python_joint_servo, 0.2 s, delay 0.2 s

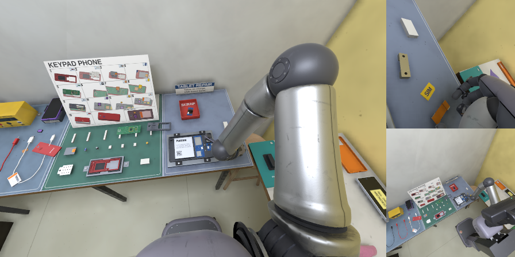R joints 125 10 12 128 67 52 -2, 390 -205 831, 5 1 -100, 39 -92 1, 27, tips 13 12 90, 13 67 92, 6 37 62, -8 34 55. Torso joints 779. Base. Camera 122 -9 1441, 57 -6 -82, -11 -99 0
arm.servo_j([2.185, 0.170, 0.210, 2.238, 1.170, 0.916, -0.027])
arm.gripper.move(0.027)
arm.move_thumb(0.013, 0.012, 0.090)
arm.move_index(0.013, 0.067, 0.092)
arm.move_middle(0.006, 0.037, 0.062)
arm.move_ring(-0.008, 0.034, 0.055)
torso.move(0.779)
base.move(0.000, 0.000, 0.000)

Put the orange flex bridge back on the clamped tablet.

arm.servo_j([2.149, 0.173, 0.221, 2.192, 1.232, 0.913, -0.029])
